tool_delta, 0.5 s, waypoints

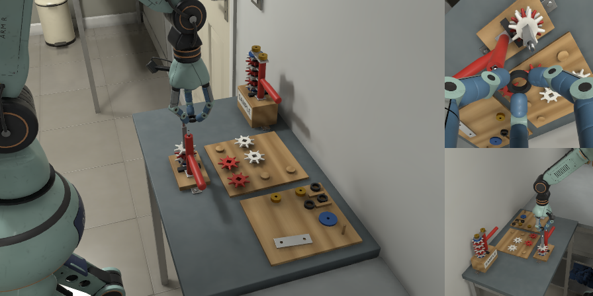R -75 594 905, 2 100 0, 74 -1 67, 21, tips 0 -19 146, 17 9 147, -15 9 147. Base. Camera 771, 0 61 79, 100 0 0

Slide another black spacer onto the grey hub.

R531496503500501500485t500503499i496497498m504497498 B500500500
